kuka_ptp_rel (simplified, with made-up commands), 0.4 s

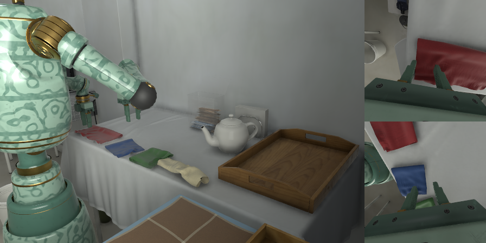R joints 49 32 -61 113 100 -130 28, 392 -131 121, -1 1 -100, 100 -9 -1, 40. L joints 37 47 -64 115 79 -103 91, 350 215 35, 1 0 -100, -3 -100 0, 45. Torso joints 347. Base. Camera -334 -1142 495, 68 66 -31, 69 -72 -5

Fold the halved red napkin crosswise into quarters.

R: PTP_REL {A1 0.06, A2 0.11, A3 0.11, A4 -0.04, A5 0.12, A6 0.00, A7 -0.15}
L: PTP_REL {A1 -0.08, A2 -0.46, A3 0.19, A4 -0.69, A5 -0.05, A6 -0.10, A7 3.38}
